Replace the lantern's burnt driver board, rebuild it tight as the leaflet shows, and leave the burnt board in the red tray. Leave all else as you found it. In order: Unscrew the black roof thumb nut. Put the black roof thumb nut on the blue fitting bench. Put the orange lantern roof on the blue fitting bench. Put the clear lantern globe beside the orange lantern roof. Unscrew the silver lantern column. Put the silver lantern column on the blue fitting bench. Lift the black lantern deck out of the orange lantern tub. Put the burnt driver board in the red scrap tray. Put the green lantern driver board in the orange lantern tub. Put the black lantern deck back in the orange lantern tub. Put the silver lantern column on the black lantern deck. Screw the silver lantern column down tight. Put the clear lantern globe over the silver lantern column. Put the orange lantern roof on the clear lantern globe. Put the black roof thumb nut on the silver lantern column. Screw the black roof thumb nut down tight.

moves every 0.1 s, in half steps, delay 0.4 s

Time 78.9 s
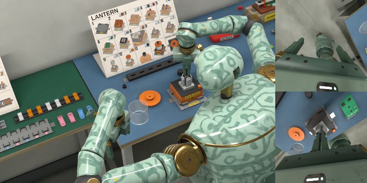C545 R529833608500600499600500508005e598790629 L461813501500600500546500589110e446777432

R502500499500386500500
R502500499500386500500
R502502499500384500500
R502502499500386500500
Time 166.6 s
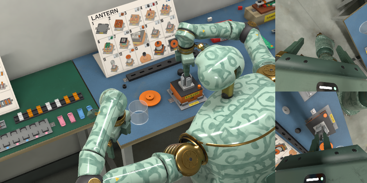C545 R529834608501600500518499402015e595799629 L462813501500600500546500589110e447776432

R500500500500386500500
R500498500500386500500
R502498499500384500500
R502498499500386500500
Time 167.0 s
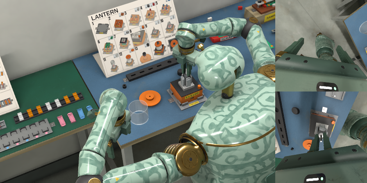C545 R529834608501600500583499445015e596794629 L462813501500600500546500589110e447776432

R500498500500386500500
R500500500500384500500
R502500499500384500500
R502498499500386500500
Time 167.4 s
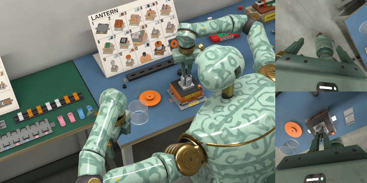C545 R529834608501600500596499528015e598789629 L462813501500600500546500589110e447776432

R500498500500384500500
R500498500500386500500
R500498497500388500500
R500498497500386500500
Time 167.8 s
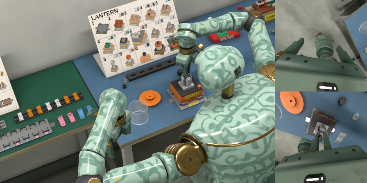C545 R529834608500600500539499592015e598784629 L462813501500600500546500589110e447776432

R502500499500386500500
R500500500500384500500
R500500500500384500500
R502498499500384500500
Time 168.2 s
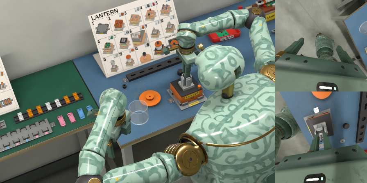C545 R529834608500600500445500584015e599780628 L462813501500600500546500589110e447776432

R502498499499386498500
R500498500499390498500
R500500500500404500500
R502498499500428500486
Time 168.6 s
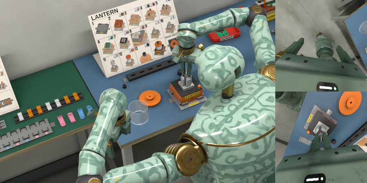C545 R529834608500600500402500521015e599777628 L462813501500600500546500589110e447776432

R502498499500464500500
R500500500500500500500
R500500500500532500500
R500498500500560500500
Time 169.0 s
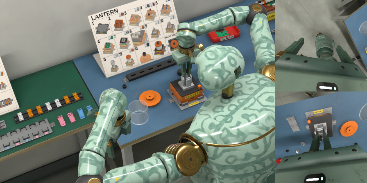C545 R529834608500600499418500443005e599774627 L462813501500600500546500589110e447776432

R500500500501588502500
R500500500501608502500
R500500500500614500500
R500500500500614500500
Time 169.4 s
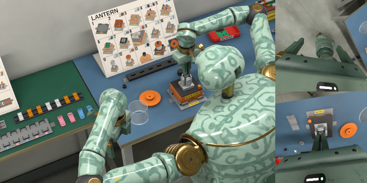C545 R529834608501600499411500454005e599775627 L462813501500600500546500589110e447776432

R500500500501614502500
R500500500501614502500
R500500500500612500500
R502500499500614500500
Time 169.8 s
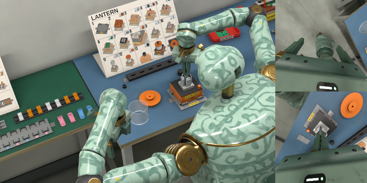C545 R529834608500600499406500533005e599777628 L462813501500600500546500589110e447776432

R502500499500616500500
R502500499500614500500
R500500500502616499500
R502500499500616500500
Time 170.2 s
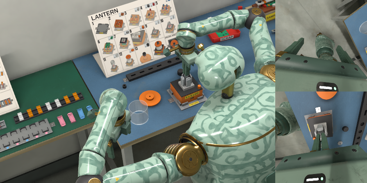C545 R529834608500600500464500593005e599781628 L462813501500600500546500589110e447776432

R502500499500614500500
R502500499500614500500
R500500500500614500500
R500500500500614500500
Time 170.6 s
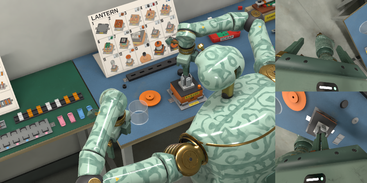C545 R529834608500600500559500581005e598786629 L462813501500600500546500589110e447776432

R500500500500614500500
R502500499500614500500
R499500498500616500500
R499500498500614500500
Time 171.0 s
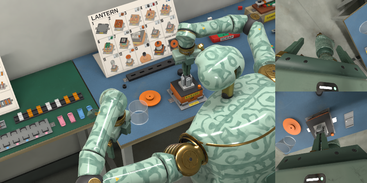C545 R529834608501600500600499506005e597790629 L462813501500600500546500589110e447776432

R500500500500614500500
R500500500500610500500
R500500500500596500500
R500500500501572502500
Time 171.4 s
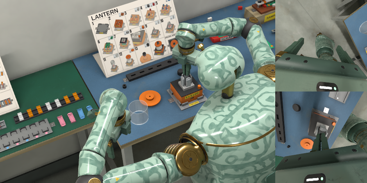C545 R529834608501600500569499427005e596795629 L462813501500600500546500589110e447776432

R500498500501542502500
hold
hold
R500498500500494500510
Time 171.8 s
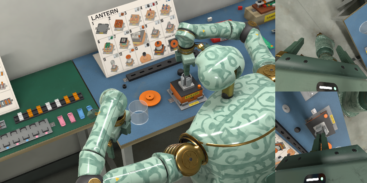C545 R529834608501600500504500400005e595799629 L462813501500600500546500589110e447776432

R500498500500486500500
R500500500500464500500
R502500499500440500500
R502498499500414500500
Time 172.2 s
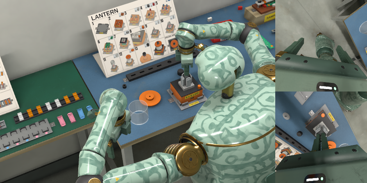C545 R529834608501600499499499400013e595800629 L462813501500600500546500589110e447776432

R502498499500394500500
R502498499500388500500
R502500499500384500500
R499500498500386500500
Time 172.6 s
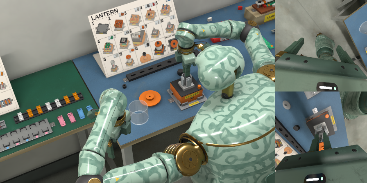C545 R529834608501600500533499406015e595798629 L462813501500600500546500589110e447776432

R500498500500386500500
R502498499500386500500
R502498499500384500500
R500498500500386500500
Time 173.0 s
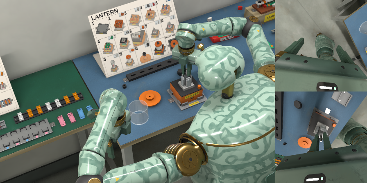C545 R529834608501600500597499474015e597791629 L462813501500600500546500589110e447776432

R500498500500388500500
R500500500500386500500
R502500499500384500500
R502498499500384500500
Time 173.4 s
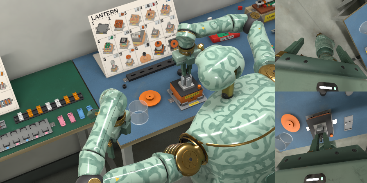C545 R529834608501600501587499549015e598787629 L462813501500600500546500589110e447776432

R502498499500384500500
R502498499499386498500
R500498500500386500500
R499500498500386500500
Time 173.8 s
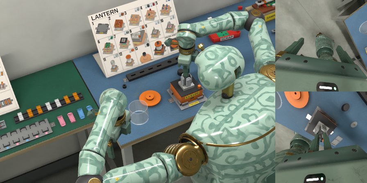C545 R529834608500600501507499600015e599782628 L462813501500600500546500589110e447776432

R502500499500384500500
R502498499500386500500
R500498500500386500500
R500500500500386500500
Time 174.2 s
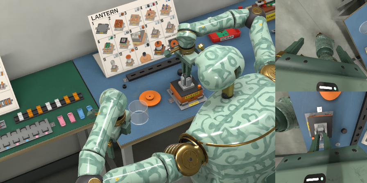C545 R529834608500600500436500577015e599780628 L462813501500600500546500589110e447776432

R502498499499390498500
R502498499499404498500
R500498500500428500486
R500500500500464500500
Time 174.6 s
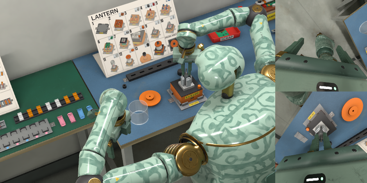C545 R529834608500600500401500489015e599776627 L462813501500600500546500589110e447776432

R502500499500500500500
R500500497500534500500
R499500498500560500500
R500500500500586500500
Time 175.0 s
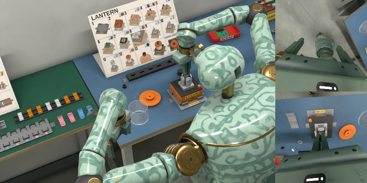C545 R529834608500600499420500440004e599774627 L462813501500600500546500589110e447776432

R500500500501606502500
R500500500501612502500
R500500500501614502500
R500500500501616502500
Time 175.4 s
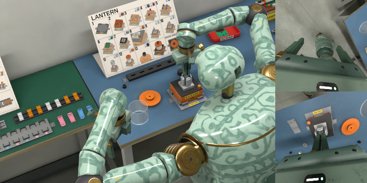C545 R529834608501600499402501479004e599776627 L462813501500600500546500589110e447776432

R500500500500614500500
R500500500500614500500
R502500499501614502500
R502500499501614502500
